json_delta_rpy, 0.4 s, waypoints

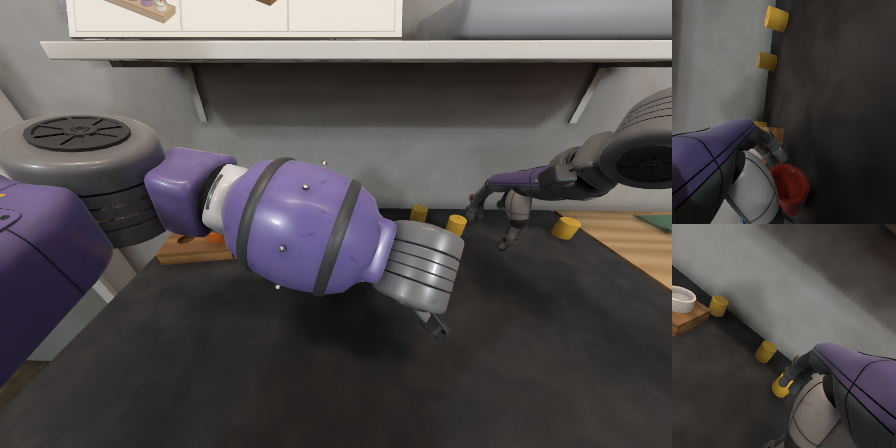R 552 -275 96, 8 0 -100, 99 8 8, 65, tips 15 6 124, 24 87 125, 7 86 125, -10 41 66. L 519 -14 28, 29 60 -74, -90 44 0, 71, tips 15 -4 124, 23 -90 125, 6 -90 125, -10 -41 66. Base. Head 0 35. Camera 223 0 335, 82 0 -57, 0 -100 0

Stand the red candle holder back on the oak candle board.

{"right": {"position": {"x": 0.0, "y": 0.0, "z": -0.1}, "thumb": {"thumb_x": -0.2, "thumb_y": 0.1, "thumb_z": 0.0}, "index": {"index_x": 0.0, "index_y": -0.7, "index_z": 0.1}, "middle": {"middle_x": -0.5, "middle_y": 0.0, "middle_z": 0.0}, "ring": {"ring_x": 0.0, "ring_y": 0.0, "ring_z": 0.1}}, "left": {"position": {"x": -0.1, "y": -0.1, "z": 0.0}, "grip": 0.60, "thumb": {"thumb_x": 0.1, "thumb_y": -7.9, "thumb_z": 0.0}, "index": {"index_x": 0.0, "index_y": 7.8, "index_z": 0.0}, "middle": {"middle_x": 0.0, "middle_y": 7.1, "middle_z": 0.0}, "ring": {"ring_x": 0.0, "ring_y": 0.0, "ring_z": 0.1}}, "base": {"forward": 0.0, "left": -0.2, "turn_left": 0.0}}
